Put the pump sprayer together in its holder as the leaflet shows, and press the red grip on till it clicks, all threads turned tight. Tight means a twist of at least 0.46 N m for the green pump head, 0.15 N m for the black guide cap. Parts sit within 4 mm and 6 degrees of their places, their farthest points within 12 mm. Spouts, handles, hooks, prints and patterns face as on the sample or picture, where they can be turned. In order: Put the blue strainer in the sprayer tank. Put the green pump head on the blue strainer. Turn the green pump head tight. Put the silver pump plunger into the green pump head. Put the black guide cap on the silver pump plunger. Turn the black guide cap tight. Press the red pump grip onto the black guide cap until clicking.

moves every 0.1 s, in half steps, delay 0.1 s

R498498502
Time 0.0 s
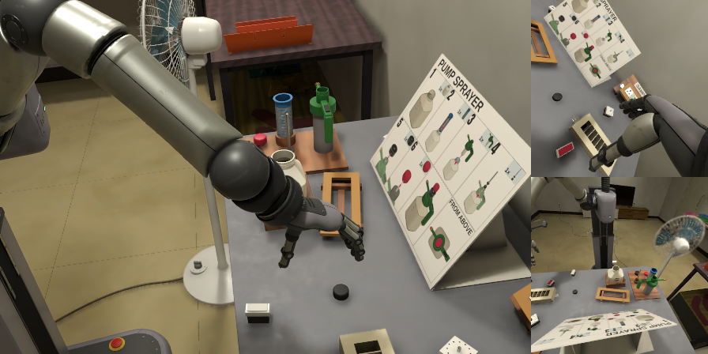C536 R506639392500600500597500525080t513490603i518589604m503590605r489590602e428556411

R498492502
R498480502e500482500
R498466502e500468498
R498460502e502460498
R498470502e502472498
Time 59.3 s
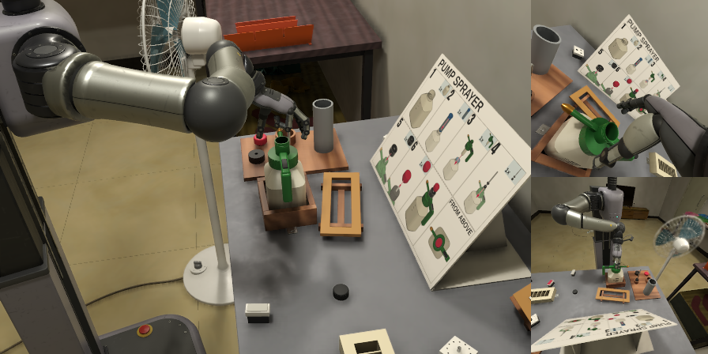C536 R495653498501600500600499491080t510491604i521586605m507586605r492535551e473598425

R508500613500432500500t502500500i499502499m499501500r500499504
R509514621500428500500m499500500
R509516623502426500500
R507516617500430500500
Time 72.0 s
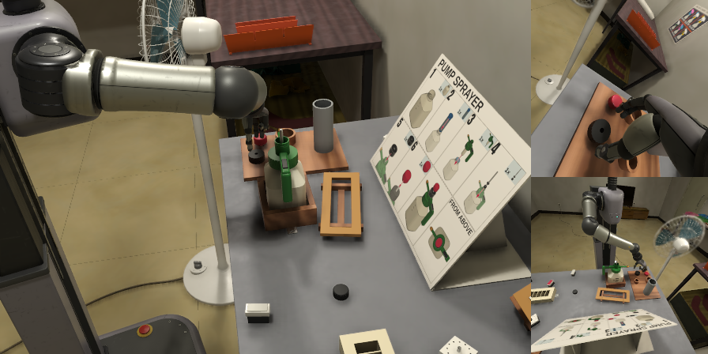C536 R477687543496599489528512595057t513505605i520575605m505575605r492534555e476609458

R500550500t500498500i500499500m500501500r500500501
R498540500i500501500m500501500
R498524502
Rt500497500
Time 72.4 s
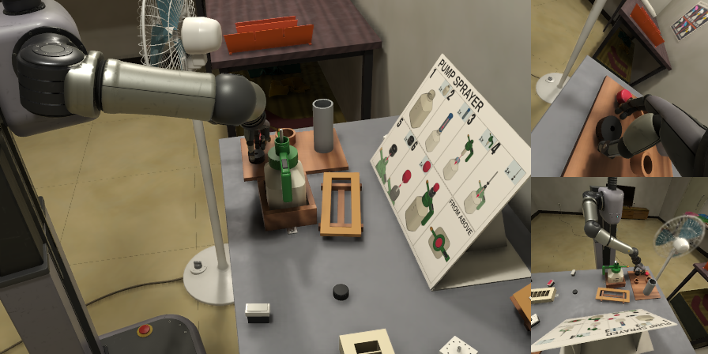C536 R477696543496599489528512595053t513507605i520573605m505573605r492534556e474613460

hold
hold
Rm501501500
Rt500503500i500497500m500496500
R498500500498500500500t500511500i500489500m500488500
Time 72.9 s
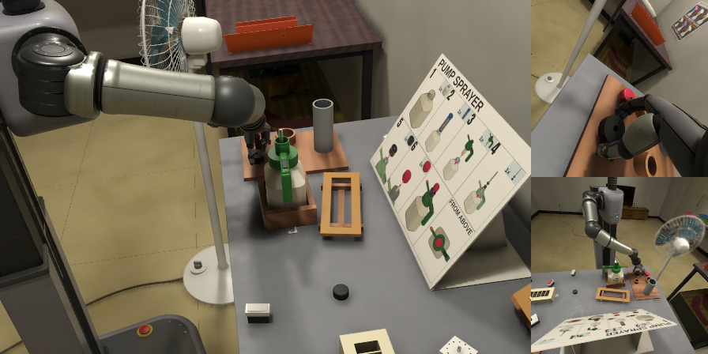C536 R477697543496599489528512595056t513505605i520574605m505573605r492534556e474614461

R498498500t500511500i500489500
R498500500t500510500i500488500m500493500
Rt500503500i500494500m500495500
Rt500501500i500499500m500498500
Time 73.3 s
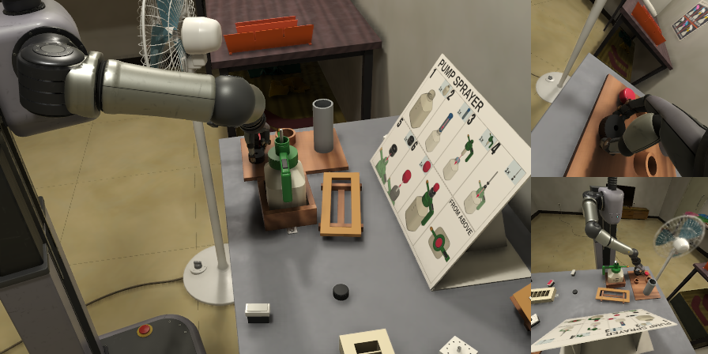C536 R477697543496599488528512595037t513514605i520563606m505563605r492534556e474614461

R498500500t501507499i499498499m500497499r500500498
Rt501513498i499496499m500496499
Rt501513497m500495498r500500497
Rt500514497i500493499m500492498
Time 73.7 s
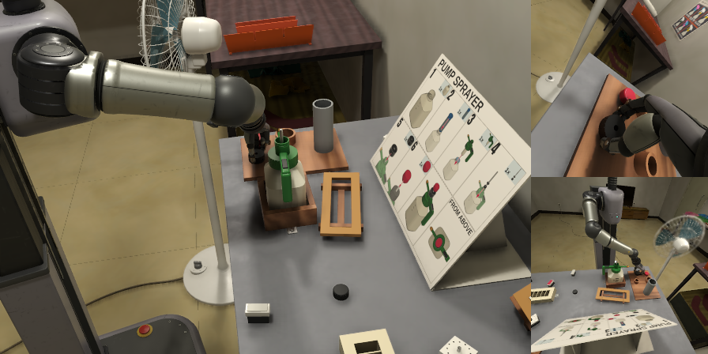C536 R477697543496599488528512595035t513514605i520562605m505562605r492534554e474614461

R500498500r500500498
R500482500i499492499r500500498e503496492
R500462500i499493499r500500498e505484488
R498434502e511466485
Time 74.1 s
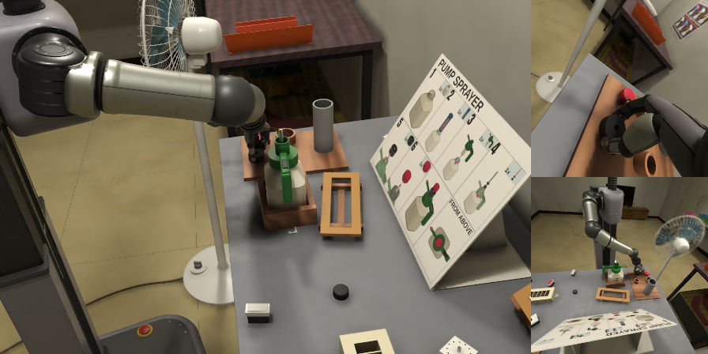C536 R477696543496599488528513595035t513515604i520562605m505562605r492534551e474614460

R498412500500498500500r500500498e514452481
R498398496500492500500e514442475
R501394490502486500500e513438467
R504394482504476500500r500501498e511438463
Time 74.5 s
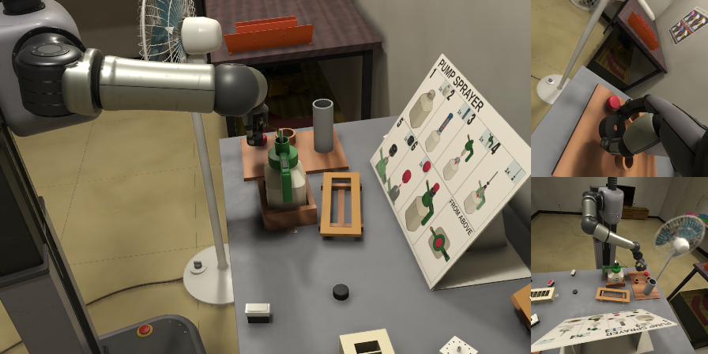C536 R477681543497599488526512596035t513515604i520562605m505562605r492534549e476607457

R506400474504468500500e506444452
R509406467504458500500e505454448
R510416461506450503500e499470444
R513420449506434503500r500501499e498484440
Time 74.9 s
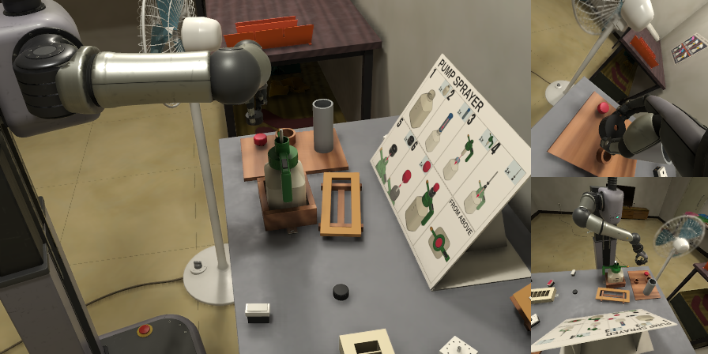C536 R479665538499600490507510599035t513515604i520562605m505562605r492535548e478597450

R518418439508422503500e494498439
R518424431510410503500e493508447
R519428429510406503500e494510461
R519444427508404501500
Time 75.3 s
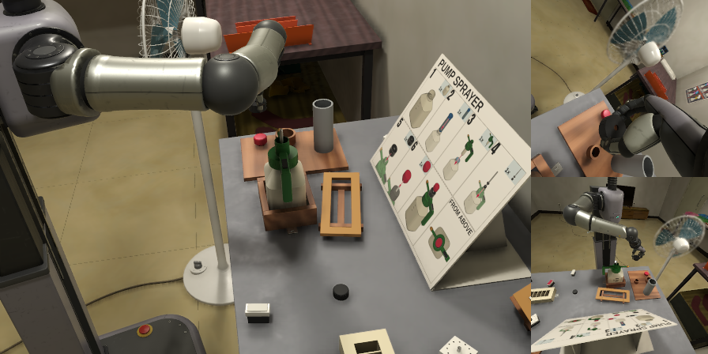C536 R482651528501600495463505593035t513515604i520562605m505562605r492536547e477596439

R519456427504406498500
R519470427500406496500
R519480429499406494500
R519492429497406492500e503498516
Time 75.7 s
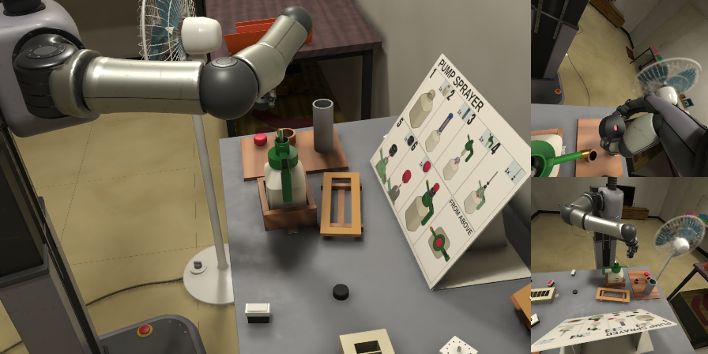C536 R486644515504600499420503559035t513515604i520562605m505562605r492536547e476596436

R518498431495406489500e503498516
R518502433493412489500e503496512
R516502439493420489500
R513502451495436491500
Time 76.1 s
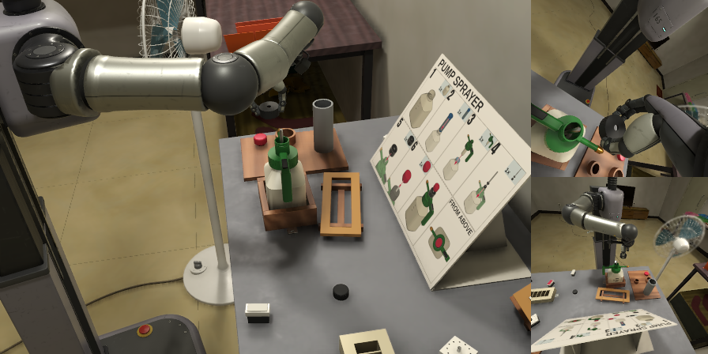C536 R489644504509600501401509510035t513515604i520562605m505562605r492536547e477595438

R509500465497452494500
R504500480
R501498492498488498500
hold
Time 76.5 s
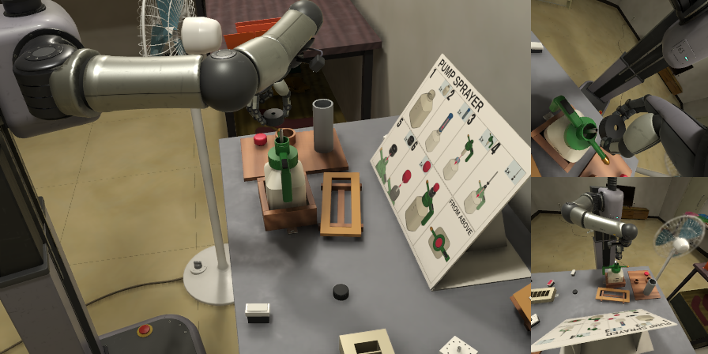C536 R491644498512599502402512483035t513515604i520562605m505562605r492536547e477594438

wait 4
R496500504
hold
hold
hold
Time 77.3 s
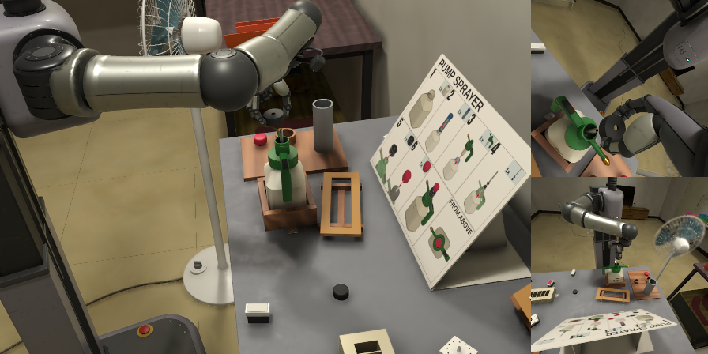C536 R491644498512599502402512483035t513515604i520562605m505562605r492536547e477593438

R506504497500500502500t502513498
R513510491500500504500
R517520488499500506500
R515528489499500506500
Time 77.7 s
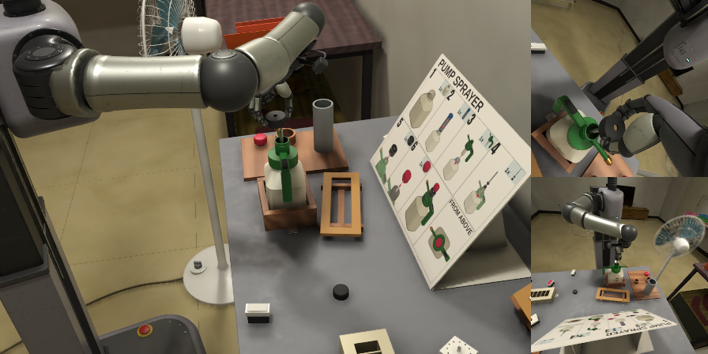C536 R493645497511599502402511483035t514514604i520562605m505562605r492536547e477594438

R511534495
R504536498
R500536500t499514498
R498534500
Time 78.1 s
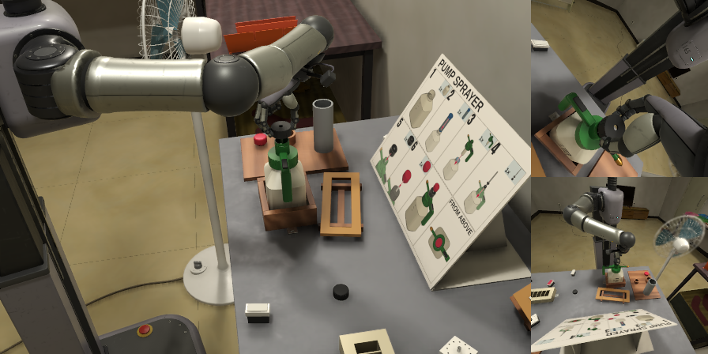C536 R495651496508600502402509483035t514514604i520562605m505562605r492536547e477596439

R498528502
R498522502
R498512502
hold
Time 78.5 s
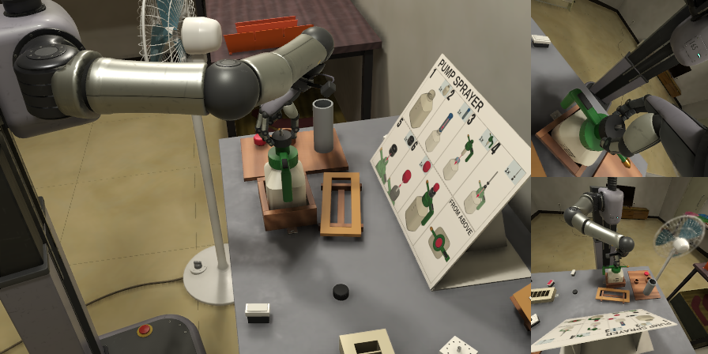C536 R495656495508600502402509483034t513514605i520562605m505562605r492536547e477598440

R498504502500504500500
R500504502500508500500
R500504502500516500500
R500504502500524500500
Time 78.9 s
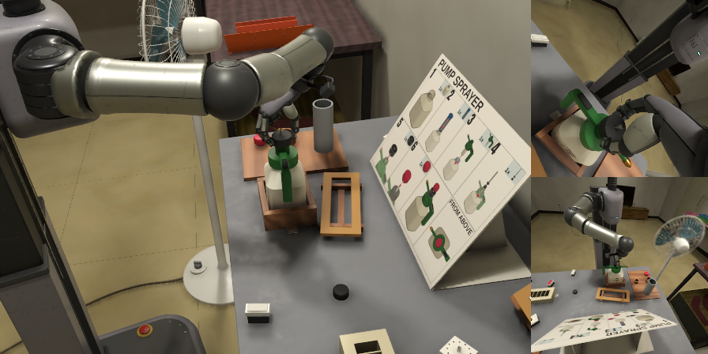C536 R495656495509600502402509485034t513514605i520562605m505562605r492536547e477598439

R498504502500532500500
R498504502500536500500
R498504502500528500500
R500504502
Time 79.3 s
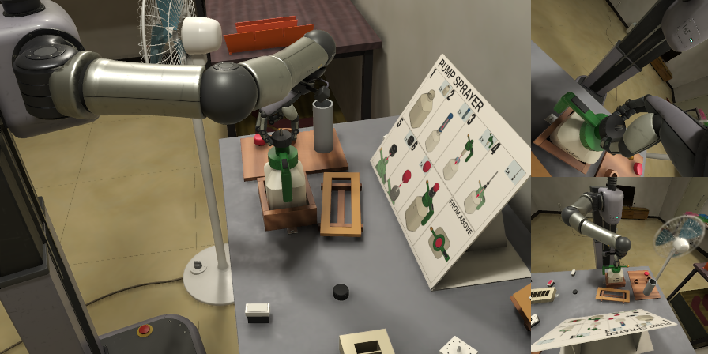C536 R494656495509600500400509503034t512514605i520561605m505562605r492536547e476598437

Rt502514498
hold
hold
R500502502500518500500t502516497i499492498m500491497
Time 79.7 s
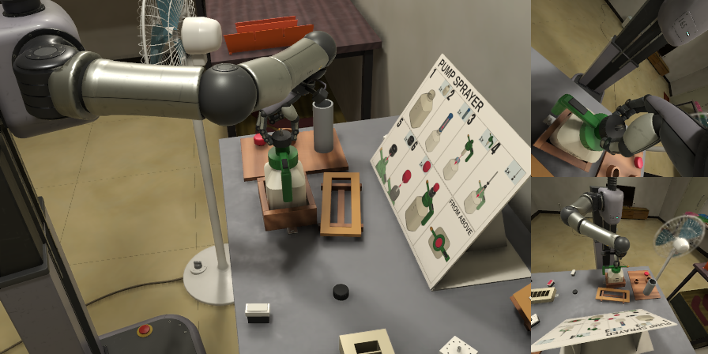C536 R494656495509600500401509507034t513514605i520561605m505562605r492536547e476598436

R500502502500538500500t502517497e494508477
R500502502500566500500
R500504502500588500500
R500504502500608500500
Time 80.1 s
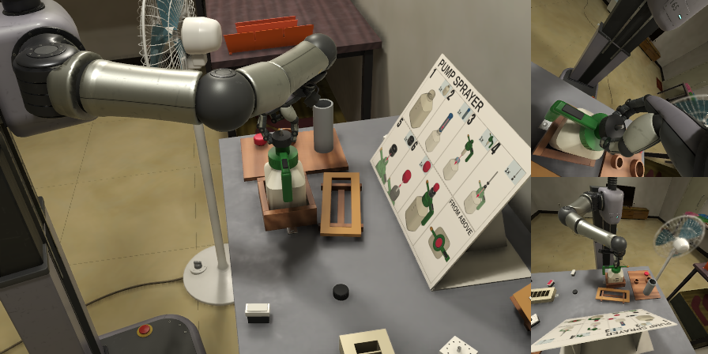C536 R495656496509600498405509530034t513514605i520561605m505561605r492536547e475599433

R500504502500622500500e469500421
R502504502500628500500
R502504500502630502500
R502504500502630500500
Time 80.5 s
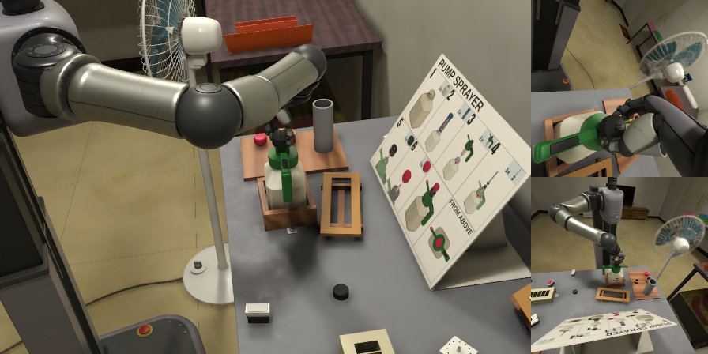C536 R495656496506599492447510584034t513514605i520561605m505561605r492536547e471598420

R500504500502628500500e467484445
R500504500502620500500
R500504500502614500500
R500504500502610500500
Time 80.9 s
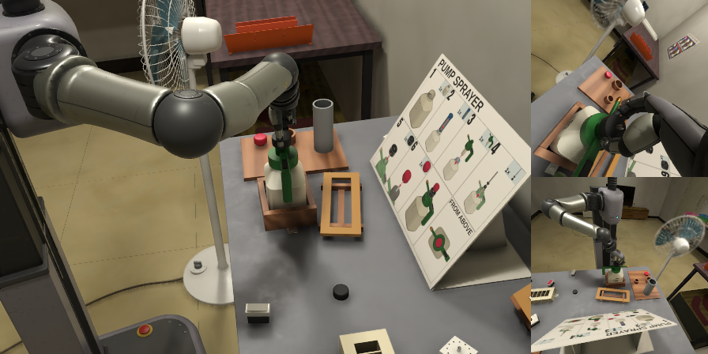C536 R495656496500600490516510598034t513514605i520561605m505561605r492536547e466595411

R500504500502612500500
R498504500502618500500
R500504498502624500500
R498504500500630498500
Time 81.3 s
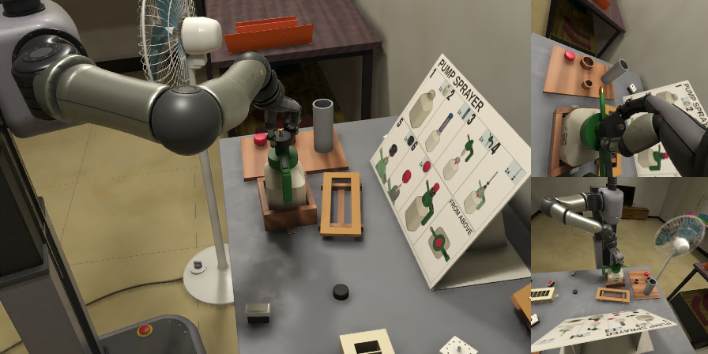C536 R495656496493600493573510568034t513515605i520561605m505561605r492536547e465593410

R498504498500632498500
R498504500500632498500
R498504500500630498500
R496504500500624498500
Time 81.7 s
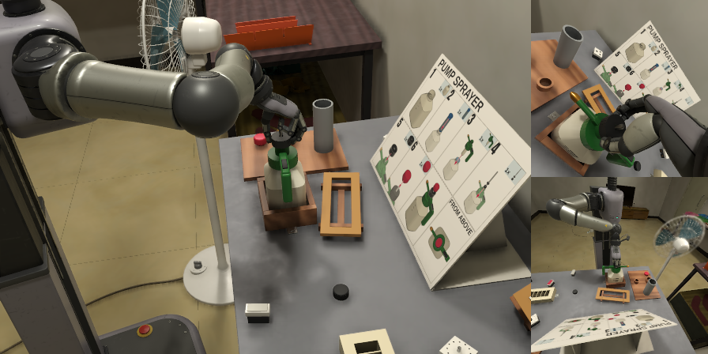C536 R495656495491600500600509499034t513515605i520561605m505561605r492536547e471593420

R496504500498612500500
R496504500498594500500
R496504500498572500500e510514547
R496504502498544500500
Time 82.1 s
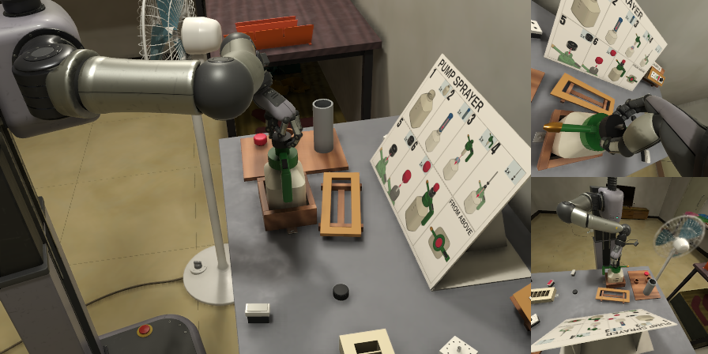C536 R495656495493600505580509440034t513515605i520561605m505561605r492536547e476594433

Rt501517497
hold
R496504502500502500500
hold
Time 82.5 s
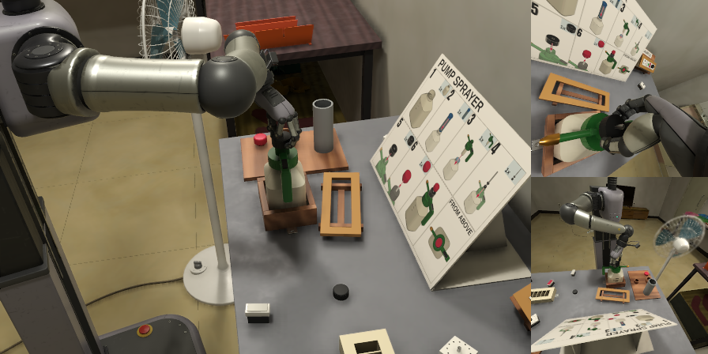C536 R495656495493600506571509430034t513515605i520561605m505561605r492536547e476595436

hold
R496502502t500513498i499494499m500493498
Rt500504500i500498500m500498500e502490504
R496500502t500499500i500501500m500501500
R496502502500498500500t500498500i500502500m500502500
R498502502500480500500t500497500i500503500m500503500e499484494
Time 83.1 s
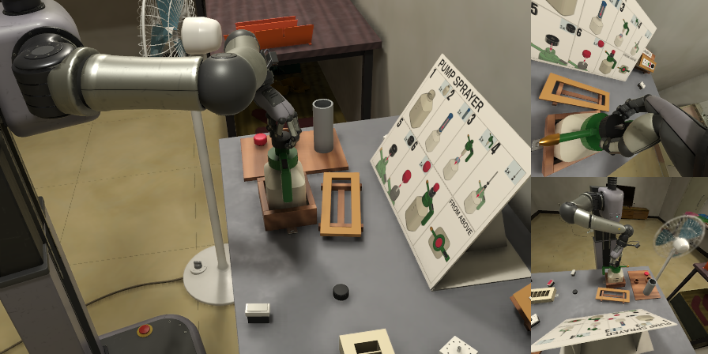C536 R495656495493600506571509430037t513513605i521563605m505563605r492536547e476594436

R498502502500458500500t500496500i500504500m500504500
R498500502500428500500t500496500i499506500m500506500r500499504
R498498502500406500500
R498496502500386500500r500500505e475486423
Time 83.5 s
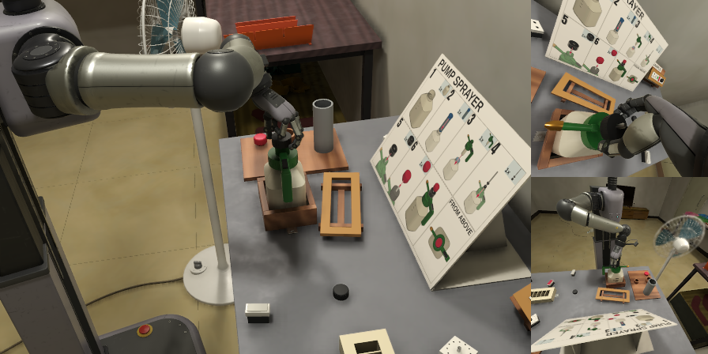C536 R495657495492600504587509452046t513509605i520568605m505568605r492535549e476591433

R498496502500374500500r500499505
R498496504500366500500
R498496504500364500500r500499503e459498418
R498496504500364498500
